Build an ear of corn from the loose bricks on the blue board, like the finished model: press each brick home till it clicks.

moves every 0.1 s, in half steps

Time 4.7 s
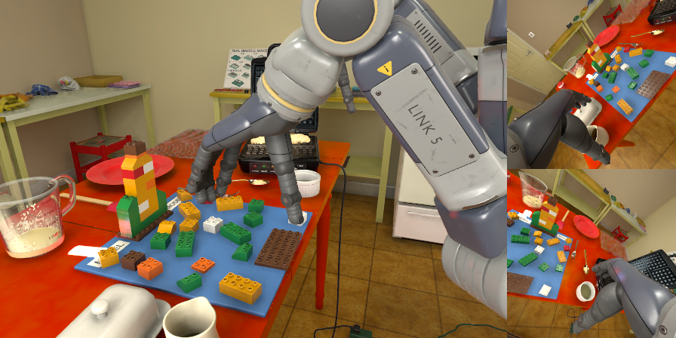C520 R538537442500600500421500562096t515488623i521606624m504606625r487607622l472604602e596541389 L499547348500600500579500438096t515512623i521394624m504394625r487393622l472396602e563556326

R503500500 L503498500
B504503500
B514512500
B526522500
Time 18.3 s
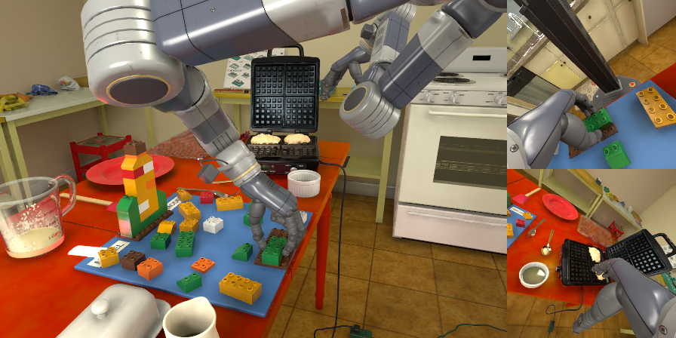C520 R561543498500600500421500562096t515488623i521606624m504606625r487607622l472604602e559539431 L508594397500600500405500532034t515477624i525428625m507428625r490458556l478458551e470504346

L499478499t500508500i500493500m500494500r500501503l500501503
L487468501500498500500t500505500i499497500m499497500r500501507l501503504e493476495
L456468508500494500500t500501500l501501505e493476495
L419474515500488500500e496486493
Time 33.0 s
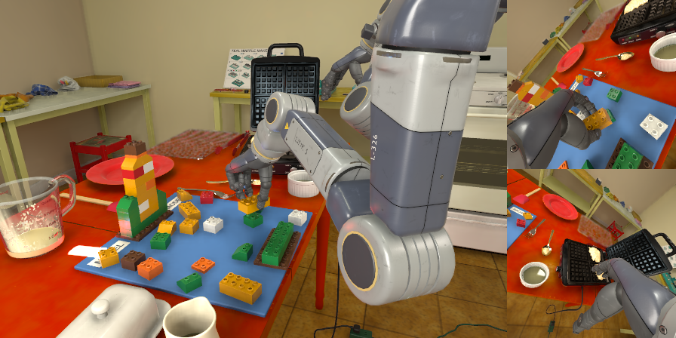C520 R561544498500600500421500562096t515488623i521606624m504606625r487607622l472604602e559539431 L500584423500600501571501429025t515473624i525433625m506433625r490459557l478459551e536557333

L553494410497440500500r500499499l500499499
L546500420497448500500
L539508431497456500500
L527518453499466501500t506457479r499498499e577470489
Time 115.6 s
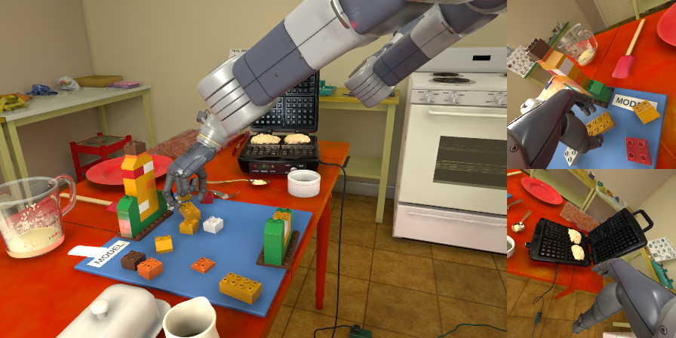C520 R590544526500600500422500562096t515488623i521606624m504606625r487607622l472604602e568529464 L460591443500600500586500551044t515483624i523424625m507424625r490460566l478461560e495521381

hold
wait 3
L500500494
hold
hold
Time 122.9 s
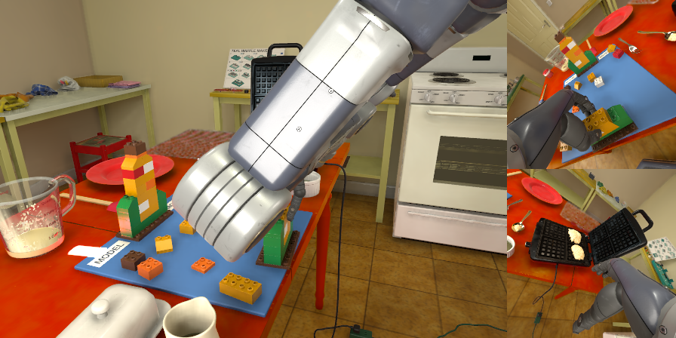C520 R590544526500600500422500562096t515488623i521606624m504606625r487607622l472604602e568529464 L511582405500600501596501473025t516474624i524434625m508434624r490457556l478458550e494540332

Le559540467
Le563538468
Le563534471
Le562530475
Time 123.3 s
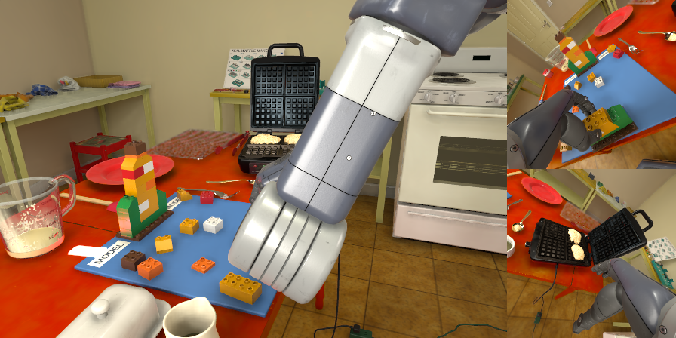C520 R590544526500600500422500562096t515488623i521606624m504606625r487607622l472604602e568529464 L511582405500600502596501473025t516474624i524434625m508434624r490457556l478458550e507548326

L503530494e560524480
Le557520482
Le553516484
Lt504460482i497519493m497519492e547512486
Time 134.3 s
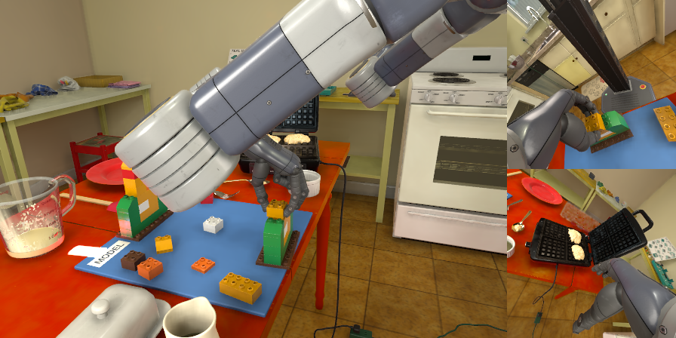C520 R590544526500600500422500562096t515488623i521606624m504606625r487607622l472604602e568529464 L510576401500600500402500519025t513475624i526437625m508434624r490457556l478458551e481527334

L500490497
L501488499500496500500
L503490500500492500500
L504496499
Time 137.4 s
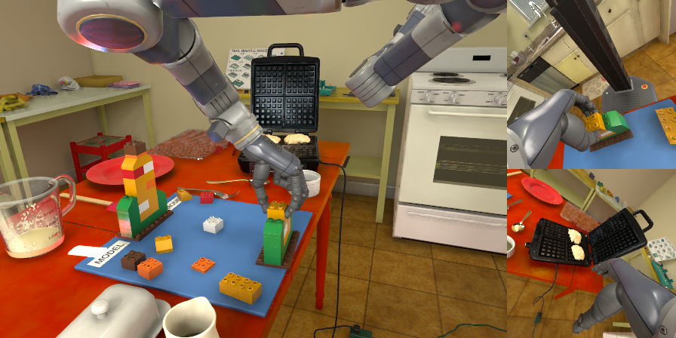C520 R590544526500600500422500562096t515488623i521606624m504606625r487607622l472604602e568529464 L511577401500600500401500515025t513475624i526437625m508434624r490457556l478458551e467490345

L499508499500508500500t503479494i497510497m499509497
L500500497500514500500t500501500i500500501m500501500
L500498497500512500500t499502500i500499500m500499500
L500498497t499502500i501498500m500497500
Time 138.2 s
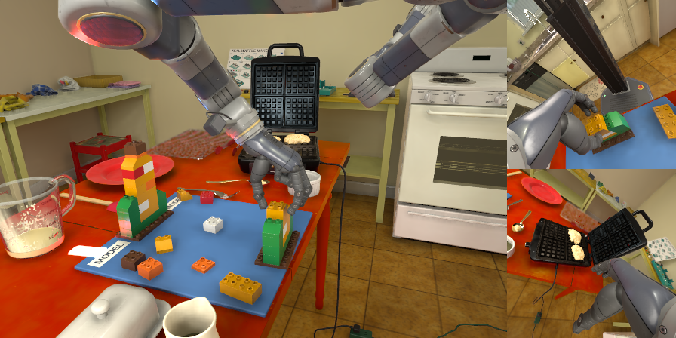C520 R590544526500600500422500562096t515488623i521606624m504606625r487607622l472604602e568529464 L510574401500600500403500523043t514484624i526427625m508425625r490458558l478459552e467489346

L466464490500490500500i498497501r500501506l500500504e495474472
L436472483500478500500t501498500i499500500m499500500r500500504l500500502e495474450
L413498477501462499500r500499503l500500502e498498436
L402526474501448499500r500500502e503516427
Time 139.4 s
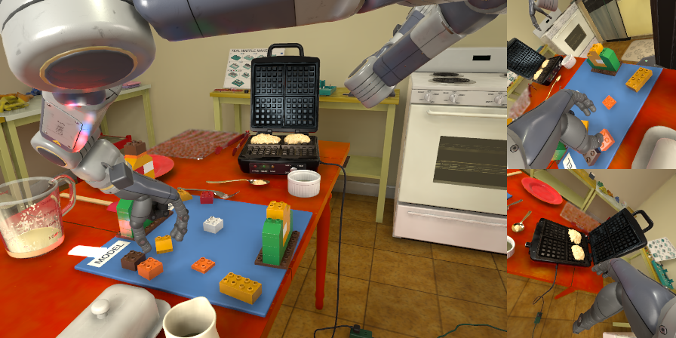C520 R589544526500600500422500562096t515488623i521606624m504606625r487607622l472604602e568529464 L458585389500600500427500432043t515482624i524424625m506424625r490460566l479460559e471497317

L465528492500472500500
L482524495500482503500
L494514497500490503500
L501506499500496500500
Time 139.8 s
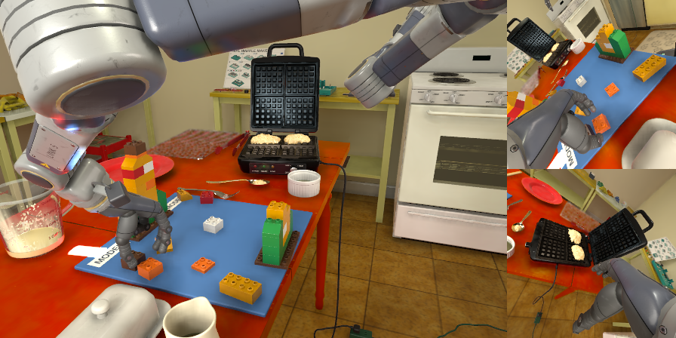C520 R589544526500600500422500562096t515488623i521606624m504606625r487607622l472604602e568529464 L451591387500600500441500419043t515482624i524424625m506424625r490460566l479461560e472500316

L503502500
hold
hold
hold
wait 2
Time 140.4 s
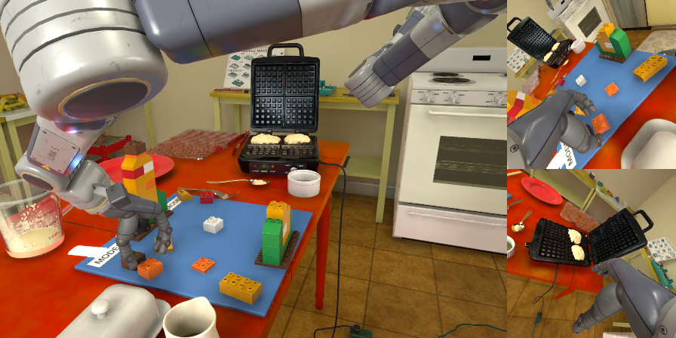C520 R589544526500600500422500562096t515488623i521606624m504606625r487607622l472604602e568529464 L451591387500600500441500419043t515482624i524424625m506424625r490460566l479461560e472501316

L503512500
L504526502
L504530502
L503522500
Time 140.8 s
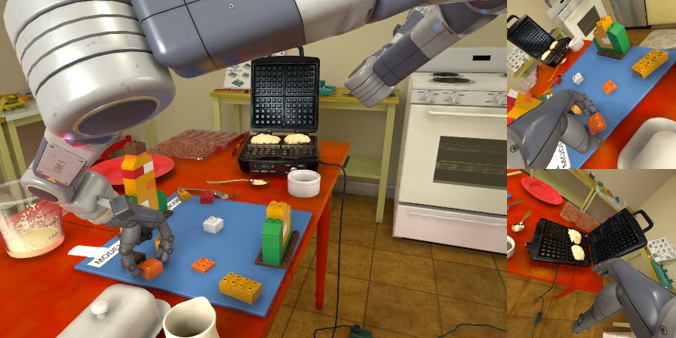C520 R589544526500600500422500562096t515488623i521606624m504606625r487607622l472604602e568529464 L451597388501600500441500419043t515482624i524424625m506424625r490460566l479461560e473504317

L501512499
hold
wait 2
Lt500496500i500504500m500505500
hold
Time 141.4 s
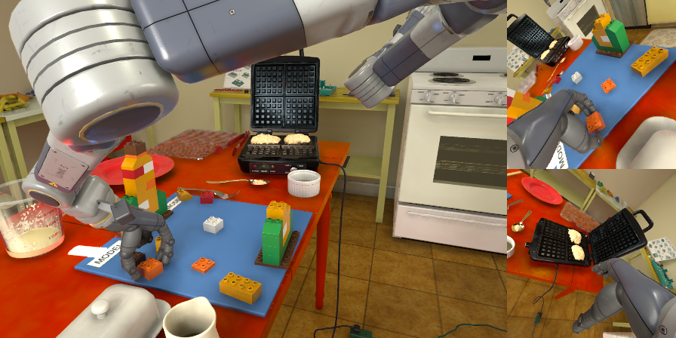C520 R589544526500600500422500562096t515488623i521606624m504606625r487607622l472604602e568529464 L451598387500600500441500419042t515482624i524425625m506425625r490460566l479461560e473506318

Lt500496500i500504500m500505500
Lt500497500i500504500m500505500
Lt500497500i500504500m500505500
Lt500497500i500504500m500505500
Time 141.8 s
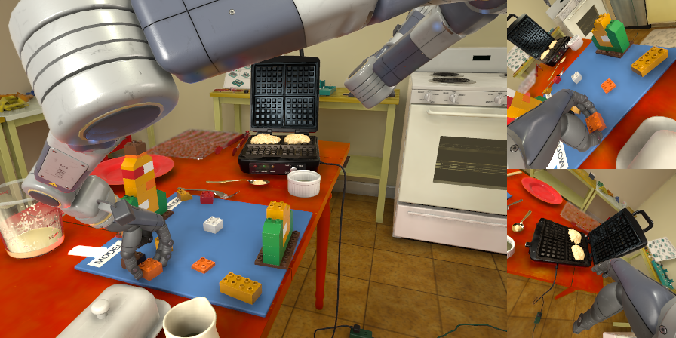C520 R589544526500600500422500562096t515488623i521606624m504606625r487607622l472604602e568529464 L451598387500600500441500419032t515478624i524430625m506431625r490460566l479461560e473506318

Lt499500500i500504500m500502500
Lt500501500i500504500m500499500
Lt500492498i499503499m500504498
Lt503473493i498510497m500512495r500500497l500500498
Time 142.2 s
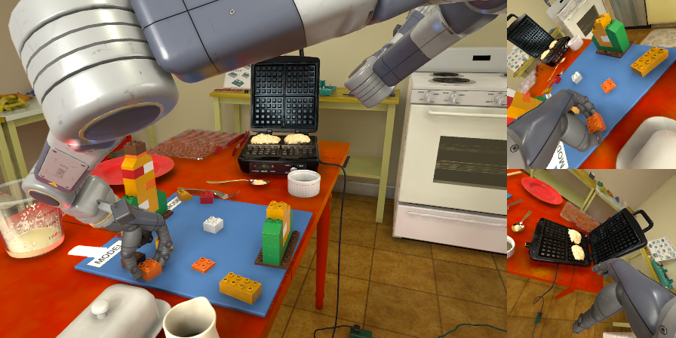C520 R589544526500600500422500562096t515488623i521606624m504606625r487607622l472604602e568529464 L451598387500600500441500419030t515478624i524434625m506433625r490460566l479461560e473505318

Lt505460484i497517494m499519492l500500497
Lt505458481i497520492m499521490r500500497l501500497
L501490499i498522492m499522490r500500497l501499497e497488503
L501474499i498522492r500500497
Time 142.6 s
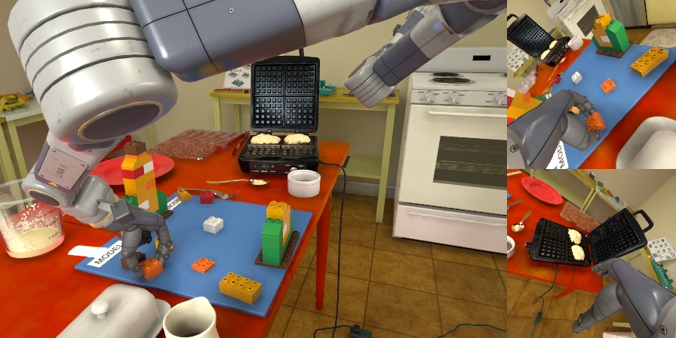C520 R589544526500600500422500562096t515488623i521606624m504606625r487607622l472604602e568529464 L451597387500600500441500419025t515474624i523434625m507434625r490460562l479461556e473505318

L514454503501502501500r500500497l500500498
L532434508500508500500t505459481r500500497l500500498
L555432518500522500500e489448497
L580448527500538500500r500499497l500499498
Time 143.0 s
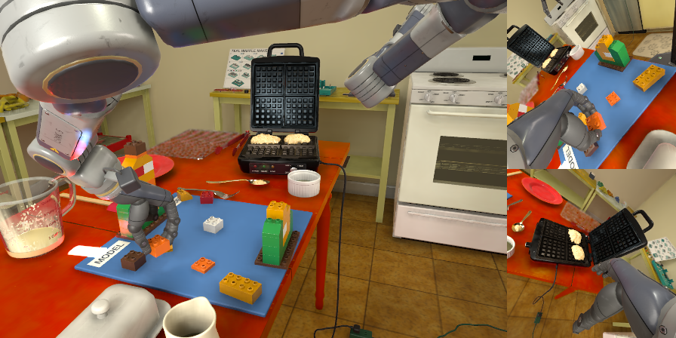C520 R589544525500600500422500562096t515488623i521606624m504606625r487607622l472604602e568529464 L455586389500600500438500422025t515474624i524434625m508434625r490460559l479460554e471495314

L595462535500548500500
L598464535500552500500e486476543
L596464533500556500500r499499499l500499499e485474552
L598466532500556500500e486480565
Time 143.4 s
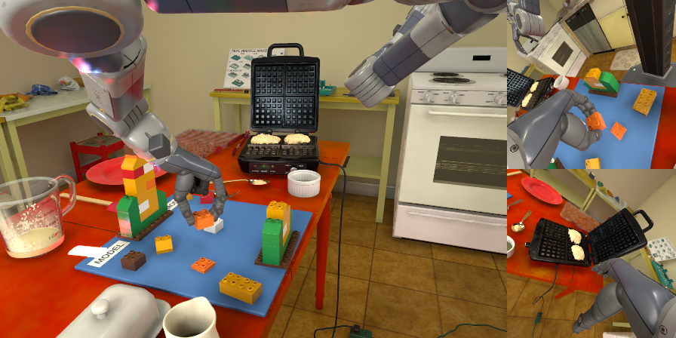C520 R589544526500600500422500562096t515488623i521606624m504606625r487607622l472604602e568529464 L475578396499600500414500449025t515474624i524434625m508434625r490459557l479459552e468489323

L598466532499556499500e490486569
L596466533499554499500i497521492r500498499e493484578
L594468533500552500500e497484582
L588470530500550500500e503492582
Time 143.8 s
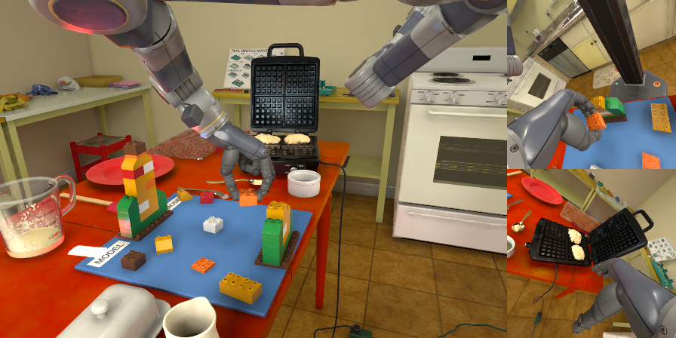C520 R589544526500600500422500562096t515488623i521606624m504606625r487607622l472604602e568529464 L499570405500600500400500494025t515474624i524434625m508434625r490457556l478459551e467485338

L575484526500546500500e507502575
L560508518501538499500e510516567
L539524510500528497500e511520553
L518528505499520499500
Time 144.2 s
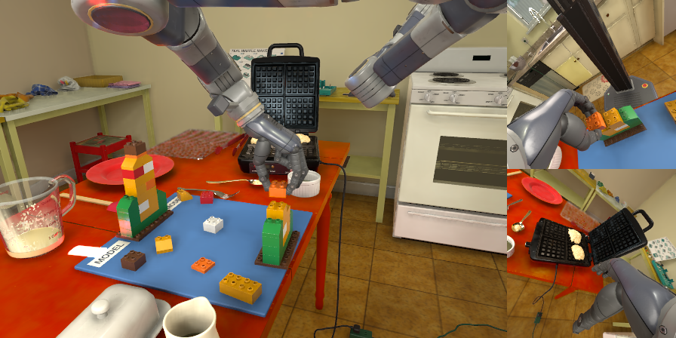C520 R590544526500600500422500562096t515488623i521606624m504606625r487607622l472604602e568529464 L512570409500600500403500523025t515474624i524434625m508434625r490457556l478459551e468487353

L506522500500512500500
L501512499501506501500
hold
hold
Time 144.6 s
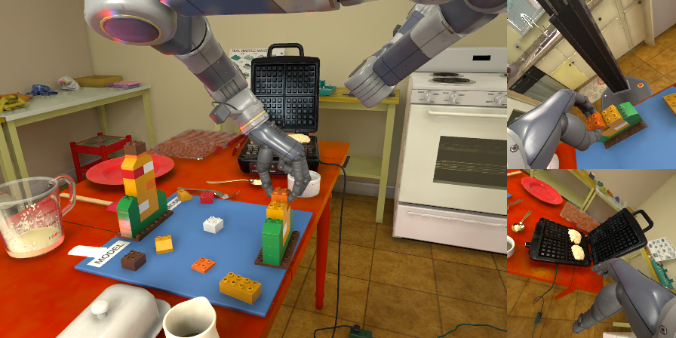C520 R589544526500600500422500562096t515488623i521606624m504606625r487607622l472604602e568529464 L512573410500600500404500529025t515474624i524434625m508434625r490457556l478459551e469489356

hold
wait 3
L499504493
L499510490500502500500
L500512492
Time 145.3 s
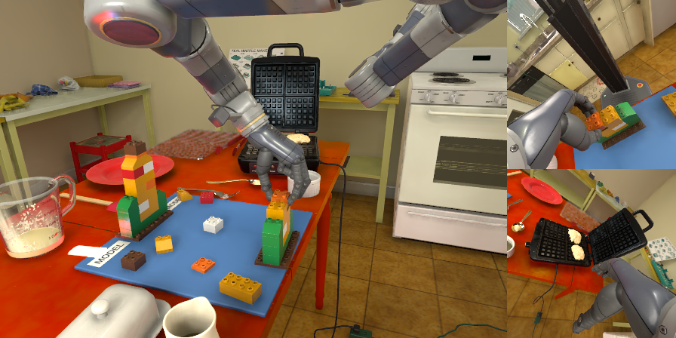C520 R590544526500600500422500562096t515488623i521606624m504606625r487607622l472604602e568529464 L512575409500600500405500530025t515474624i524434625m508434625r490457556l478459551e469490355

L500512497
L500512497
L500514497
L500520497
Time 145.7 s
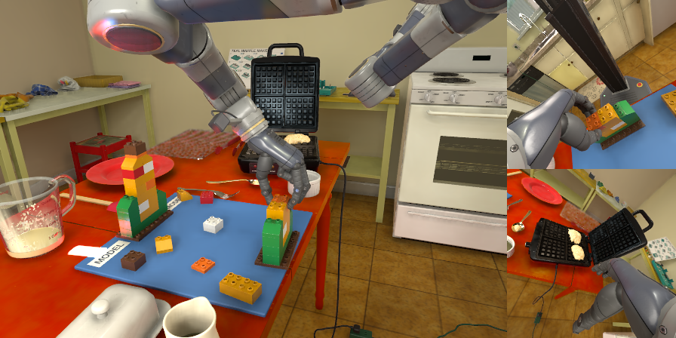C520 R590544526500600500422500562096t515488623i521606624m504606625r487607622l472604602e568529464 L512577409500600500405500530025t515474624i524434625m508434625r490457556l478459551e469491355

L499520499
L499520499
hold
L499520499
hold
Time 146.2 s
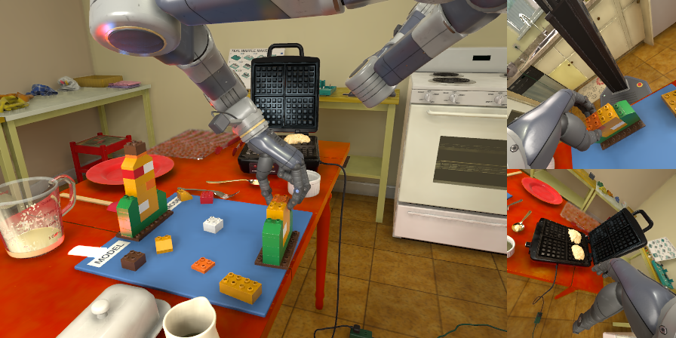C520 R590544526500600500422500562096t515488623i521606624m504606625r487607622l472604602e568529464 L512577409500600500405500530025t516474624i524434625m508435624r490457556l478459551e470492355

L499518499t503467488i498516495m498516494
L500510497t501488497i499505498m499506498e501502504
L500502497t500501500i500499500m500499500e500494503
L500500497t500502500i500498500m501498500
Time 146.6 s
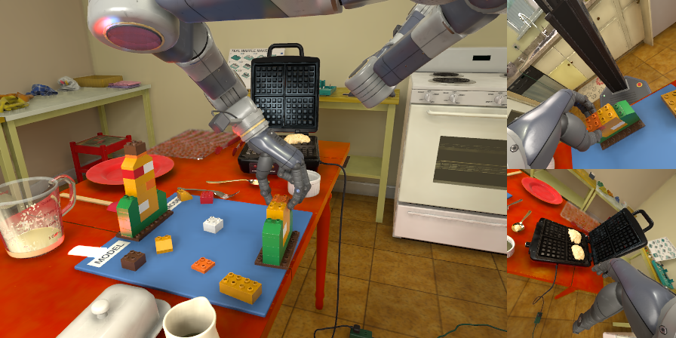C520 R590544526500600500422500562096t515488623i521606624m504606625r487607622l472604602e568529464 L512577409500600500405500530028t515476624i524433625m507433625r490457556l478459551e469491356

L500498497t500503500i500497500m501497500
L500494497t500503500i500496500m500497500
L500490497t500508500i500491500m499491500r500502504l500501502
L502482496t500505500i500494500m499493500r500501503l500502505
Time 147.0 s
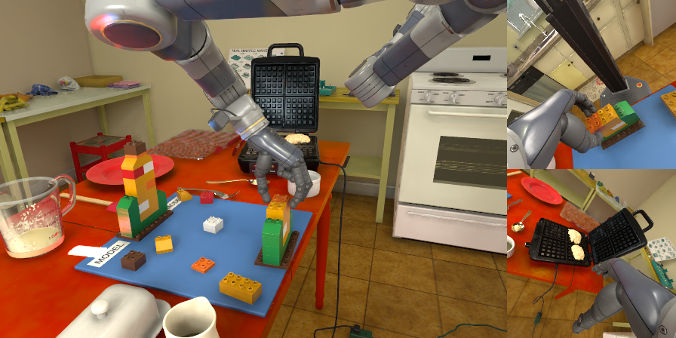C520 R590544526500600500422500562096t515488623i521606624m504606625r487607622l472604602e568529464 L512576409500600500405500530042t515482624i524425625m507426625r490458558l478459553e469490355

L499472490500498500500r500502507l500501504
L486468470500490500500r500501504e489474459
L472470447500478500500i500500501r500500504l501500502e485472422
L462482429500460500500r500500502e487476389
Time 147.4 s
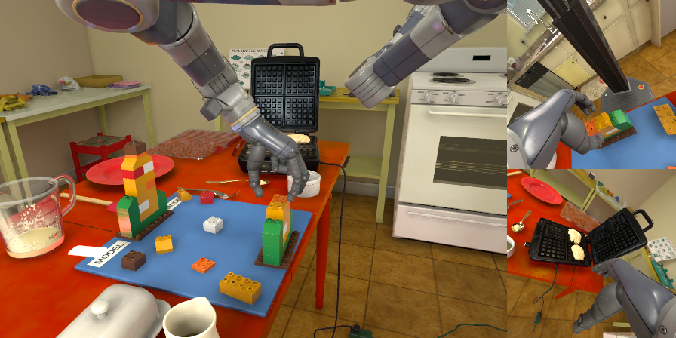C520 R590544526500600500422500562096t515488623i521606624m504606625r487607622l472604602e568529464 L508569401499600500402499518045t515483624i524424625m507424625r490459563l478460557e467485346

L458496419501444499500t500499500r500500502l500500502e498484371
L456506418501434499500r500500502l500500502e511486362
L459512421500430500500r500500502e525490362
L462524426500430500500r500501501e536498374
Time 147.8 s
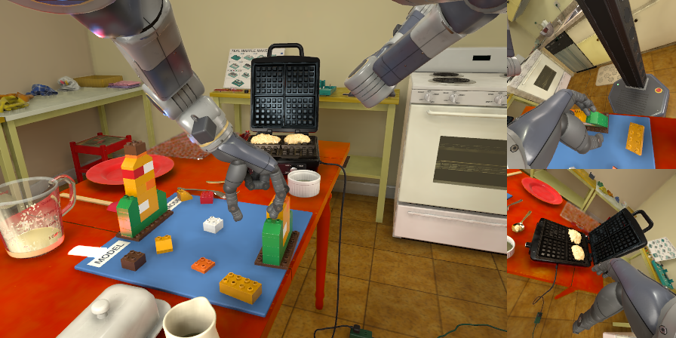C520 R589544525500600500422500562096t515488623i521606624m504606625r487607622l472604602e568529464 L499571384500600500405500468044t515483624i524424626m507424625r490459566l478460559e469482316

L464540432500430500500e544512391
L472554447500434500500l501501501e541520415
L480562464500440500500e535530440
L488560478500448500500e525532463
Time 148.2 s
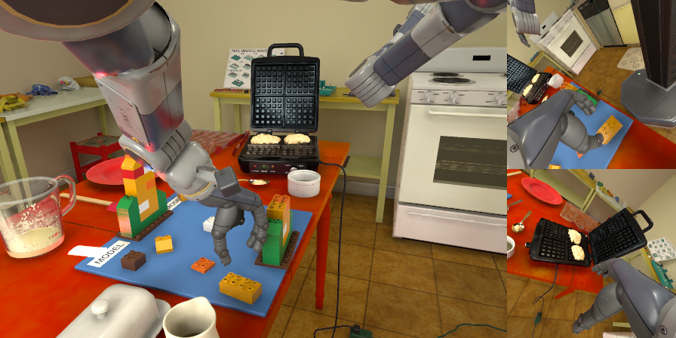C520 R589544525500600500422500562096t515488623i521606624m504606625r487607622l472604602e568529464 L493582374500600500427500431044t515483624i524424626m507424625r490460566l479461560e478486296

L493552487500458500500
L499538493499470501500
L503526497499480501500
L503514500501488501500
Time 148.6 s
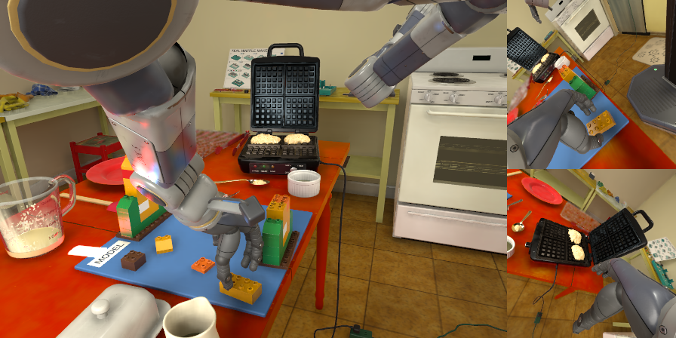C520 R589544526500600500422500562096t515488623i521606624m504606625r487607622l472604602e568529464 L493591373500600500447500415044t515483624i524424626m507424625r490460566l479461560e481491293

L500504500501494501500
L501500499500498500500
hold
L501500499
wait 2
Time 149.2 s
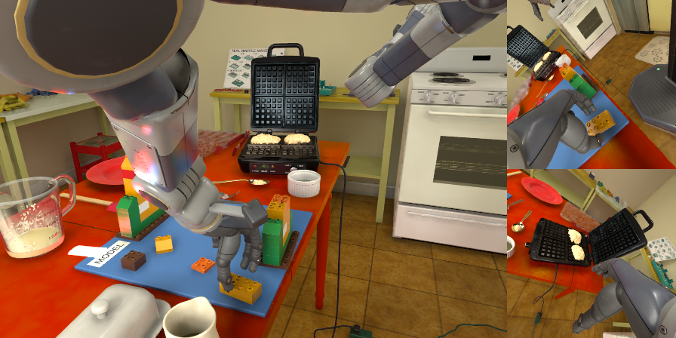C520 R589544526500600500422500562096t515488623i521606624m504606625r487607622l472604602e568529464 L492591373500600500449500414044t515483624i524424626m507424625r490460566l479461560e482491292

L503512500
L503526503
L503528503
L501520499
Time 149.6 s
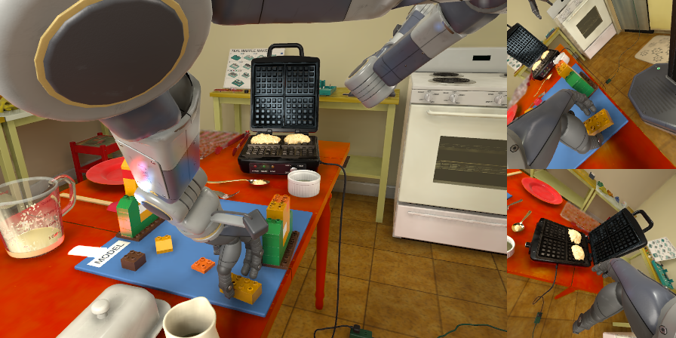C520 R589544526500600500422500562096t515488623i521606624m504606625r487607622l472604602e568529464 L493595373500600500449500414044t515483624i524424626m507424625r490460566l479461560e482495293

L501510499e497506506
hold
L501500499
hold
Lt500496501i500505500m499503501
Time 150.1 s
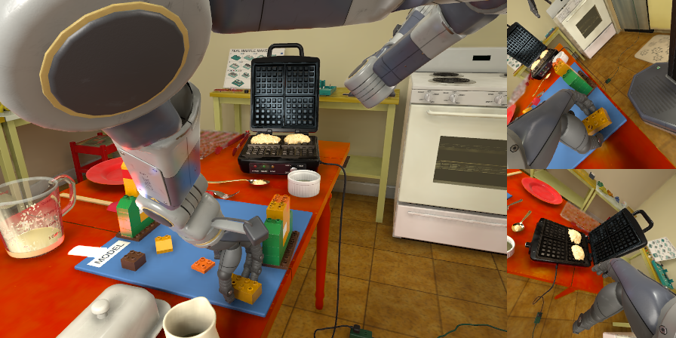C520 R589544526500600500422500562096t515488623i521606624m504606625r487607622l472604602e568529464 L493597373500600500449500414044t515483624i524424626m507424625r490460566l479461560e482496294

Li500506500m499504501
Lt500496500i500506500m500505500
Lt500495500i500506500m500506500
Lt500495500i500506500m500505500
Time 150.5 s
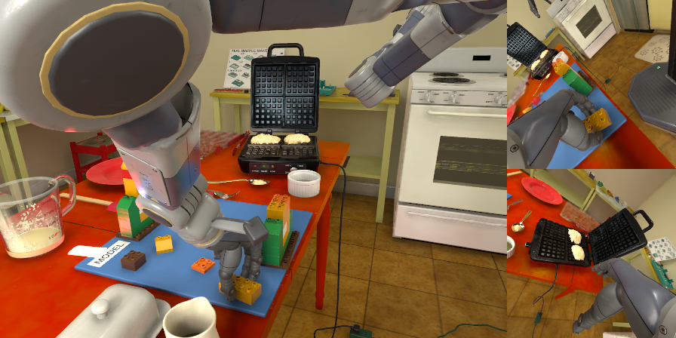C520 R589544526500600500422500562096t515488623i521606624m504606625r487607622l472604602e568529464 L493597373500600500449500414034t515478625i524430626m506428625r490460566l479461560e482496294

Lt500495500i500506500m500505500
Lt500500499i500501500m500506500
Lt500491498i499506499m500504499
Lt502473491i498514495m500510495r500499498l500500498
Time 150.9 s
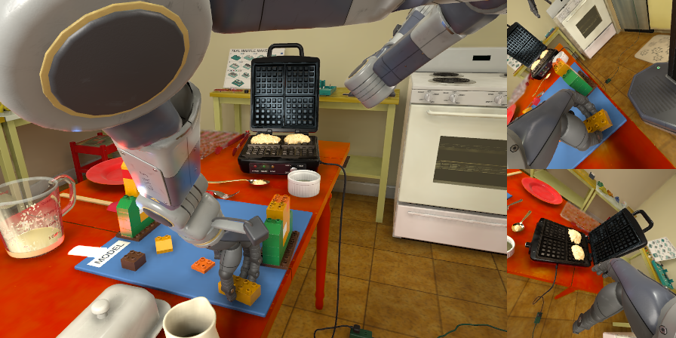C520 R589544526500600500422500562096t515488623i521606624m504606625r487607622l472604602e568529464 L493597373500600500449500414029t515478625i524434626m506434626r490460566l479461560e482496294

Lt504458483i497521492m499517492r500500497
Lt506455479i496523490m499520490r500500497l501500497
Li496523491r500500497e513518488
Lr500500497l501499497e531540474
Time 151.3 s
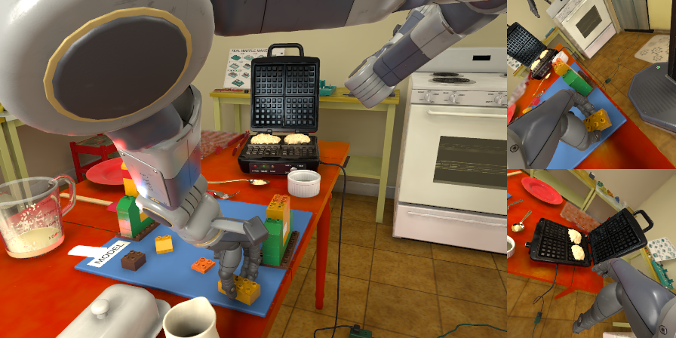C520 R589544526500600500422500562096t515488623i521606624m504606625r487607622l472604602e568529464 L493597373500600500449500414025t514474624i522435626m506434625r490460563l479461557e483497293

Lr500500497e541552470
Lr500500497l500500498e546556473
Lr500500497l500500498e550560478
Le553562484
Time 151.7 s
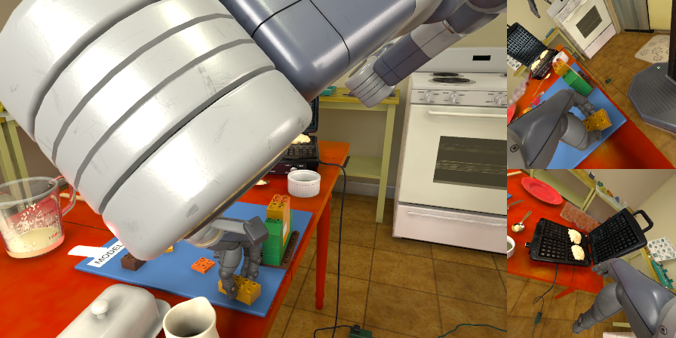C520 R589544526500600500422500562096t515488623i521606624m504606625r487607622l472604602e568529464 L493597373500600500449500414025t514474624i523435626m507434625r491460559l479461554e493509287

L501494499e539542489
L501482499r499499498l500499499e516512494
L503466500500498500500e500486492
L501448501500492500500
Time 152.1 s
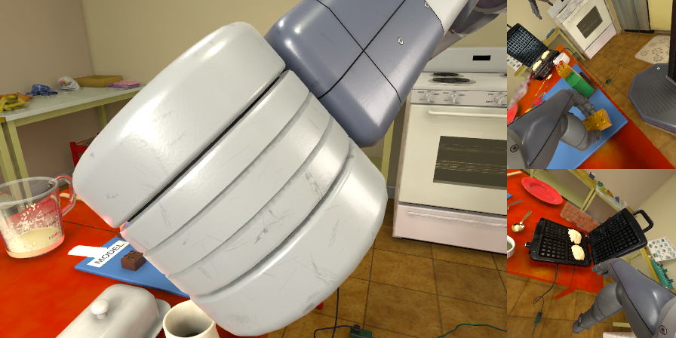C520 R589544526500600500422500562096t515488623i521606624m504606625r487607622l472604602e568529464 L493593373500600500449500414025t514474624i523435626m507434625r490459557l479459552e498513284

L505436506500478500500r500498499l500499499
L510434510499460501500
L515440519499446501500
L520448528500440500500
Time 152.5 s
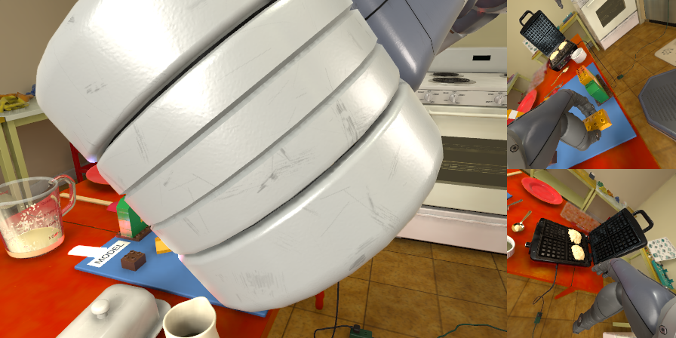C520 R589544526500600500422500562096t515488623i521606624m504606625r487607622l472604602e568529464 L494581375499600499469499405025t514474624i523435626m507434625r490458556l478459551e500506279

L524454535501438499500e530532494
L527462541501436499500e549582509
L528466545500432500500e554612532
L528468551499428501500e536616562
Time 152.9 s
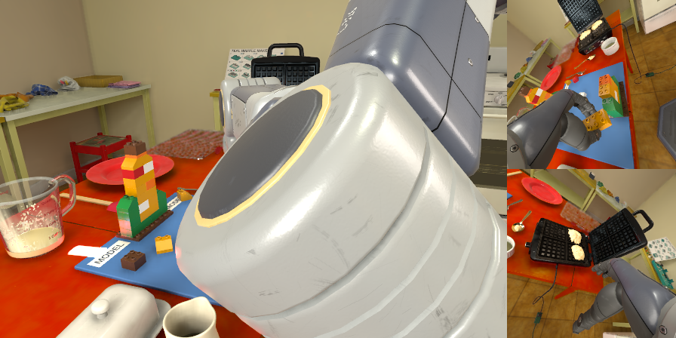C520 R589544526500600500422500562096t515488623i521606624m504606625r487607622l472604602e568529464 L500571384500600500522500402025t514474624i523435626m507434625r490458556l478459551e509521281

L529470555500426503500e529620593
L529470555500426503500e532622623
L529470555500428500500e531608646
L529478552500434500500
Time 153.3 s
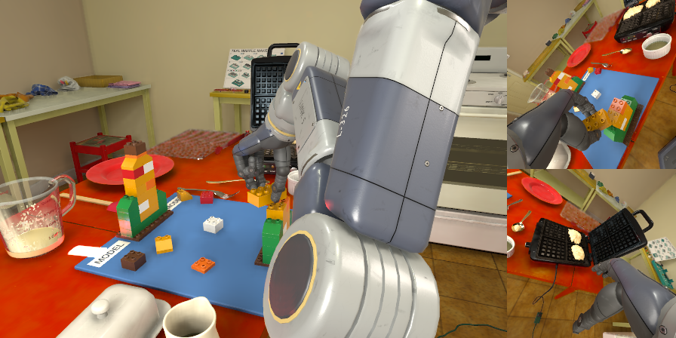C520 R589544526500600500422500562096t515488623i521606624m504606625r487607622l472604602e568529464 L505564397500600501569501428025t514474624i523435626m507434625r490458556l478459551e516545306

L531490545499440501500
L526510531499448501500
L519526518497456500500
L507528507499468501500
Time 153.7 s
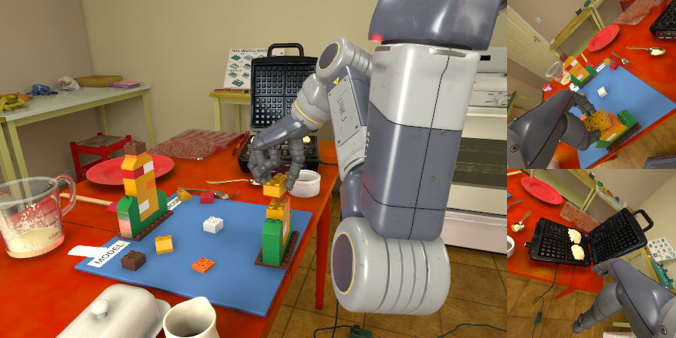C520 R590544526500600500422500562096t515488623i521606624m504606625r487607622l472604602e568529464 L510564404500600501591500458025t514474624i523435626m507434625r490458556l478459551e534556327

L503522500500478500500
L501512499500488500500
L501506499
L500502497
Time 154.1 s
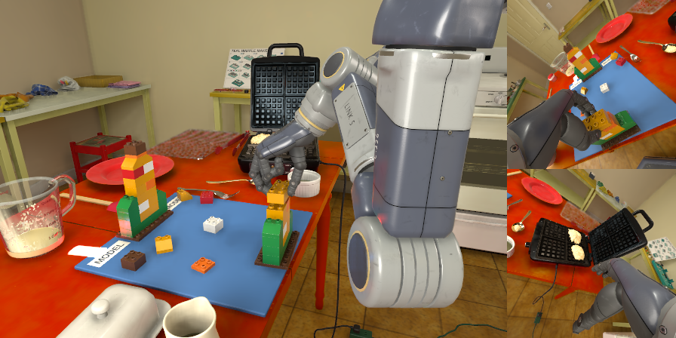C520 R589544526500600500422500562096t515488623i521606624m504606625r487607622l472604602e568529464 L511568405500600500596500472025t514474624i523435626m507434625r490458556l478459551e537557329

hold
hold
hold
hold
L499504501500496500500
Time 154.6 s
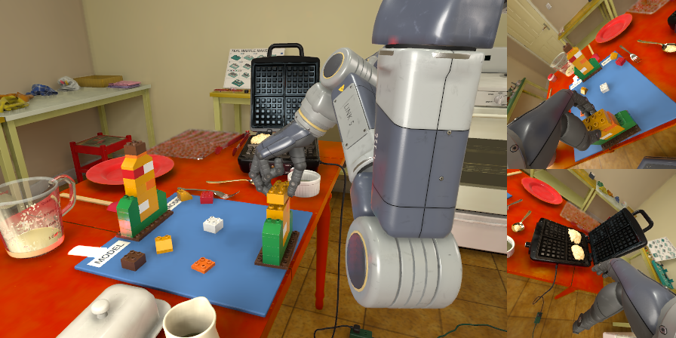C520 R590544526500600500422500562096t515488623i521606624m504606625r487607622l472604602e568529464 L511569405500600500596500471025t514474624i523435626m507434625r490458556l478459551e536557329

L497508503500494500500
L500510500500496500500
L500512497
L500516497
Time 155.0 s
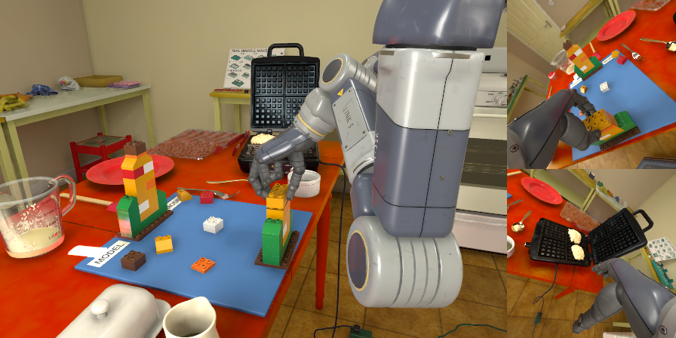C520 R590544526500600500422500562096t515488623i521606624m504606625r487607622l472604602e568529464 L510571405500600500597500474025t514474624i523435626m507434625r490458556l478459551e537557329

L501518499
L503526497500500500500
L503530497
L503530497
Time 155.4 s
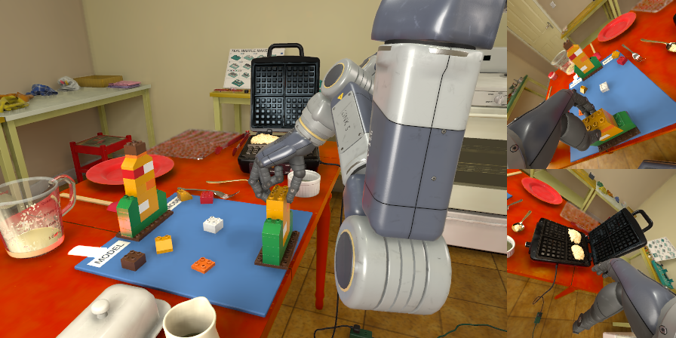C520 R590544526500600500422499562096t515488623i521606624m504606625r487607622l472604602e568529464 L510572405499600502597502475025t514474624i523435626m507434624r490458556l478459551e532556327

hold
hold
hold
L501514499t504467487i498519494m499516494
L500502500t501488497i500506498m500506498
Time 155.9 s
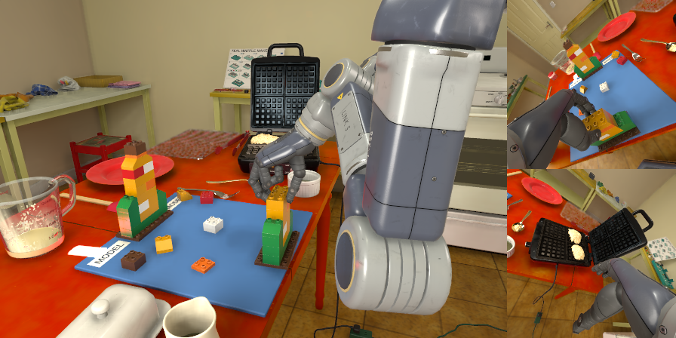C520 R590544526500600500422500562096t515488623i521606624m504606625r487607622l472604602e568529464 L510572405499600501597501474025t515474624i523434626m507433624r490458556l478459551e533556327

L500500500t500501500i500499500m500499500
L501498499t500501500i500498500m500498500
L503496497t500502500i499496500m500497500
L501490499t500503500i499496500m500496500
